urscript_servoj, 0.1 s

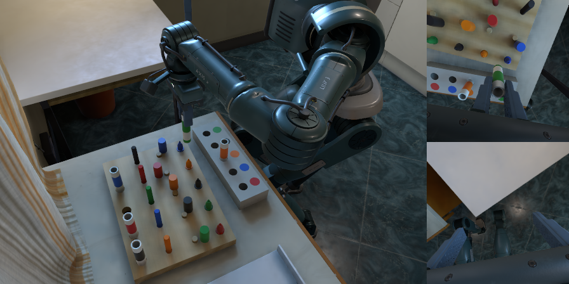R joints 109 51 -90 119 -72 97 -111, 372 -187 222, 0 0 -100, 0 -100 0, 110. L joints 97 61 -89 119 96 -95 80, 391 244 157, 0 0 -100, 36 -93 0, 19. Torso joints 244. Base. Camera 375 849 727, -6 -67 -74, -100 7 1
servoj([1.9007, 0.8911, -1.5682, 2.0789, -1.2613, 1.6946, -1.9340]) # right
rq_move(0) # right
servoj([1.6875, 1.0562, -1.5481, 2.0780, 1.6807, -1.6518, 1.3952]) # left
rq_move(210) # left
set_torso([0.244])
set_base([0.000, 0.000, 0.0000])

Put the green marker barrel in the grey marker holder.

servoj([1.9019, 0.8908, -1.5673, 2.0782, -1.2602, 1.6954, -1.9343]) # right
servoj([1.6717, 1.0075, -1.5462, 2.2002, 1.6849, -1.6258, 1.5645]) # left
rq_move(218) # left
